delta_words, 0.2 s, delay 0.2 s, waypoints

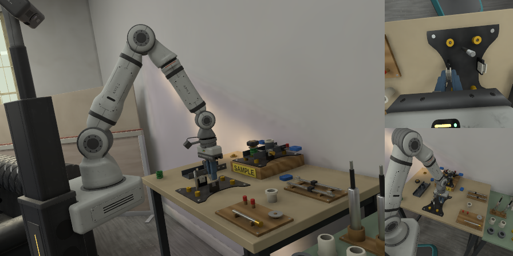R 31 351 1135, 0 100 0, -48 0 88, 12. Base. Camera 417, -2 13 99, 99 14 0

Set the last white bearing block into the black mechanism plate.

R right 1 down 8 away 2 tipaway 0 close 12
